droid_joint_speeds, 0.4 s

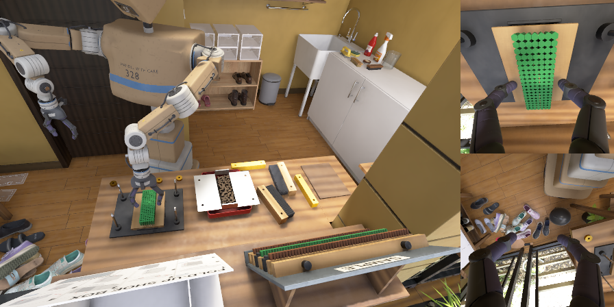R joints 111 46 -117 121 -72 5 69, 336 -306 985, 0 0 -100, -5 100 0, 69, tips 0 -43 146, 0 43 146. L joints 85 -3 -121 51 -60 2 80, 505 136 859, 19 7 -98, -34 94 0, 70, tips 0 44 146, 0 -43 146. Torso joints 573. Base. Camera 1018 505 1689, -73 -8 -68, -18 98 8

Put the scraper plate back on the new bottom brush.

[0.00, 0.00, 0.00, 0.00, 0.00, 0.00, 0.00, 0.45, 0.000, 0.000, 0.000, 0.000, 0.000, 0.000, 0.10, 0.06, 0.08, 0.15, -0.09, -0.02, 0.04, 0.44, 0.000, 0.000, 0.000, 0.000, 0.000, 0.000, 0.000, 0.000, 0.000, 0.000]
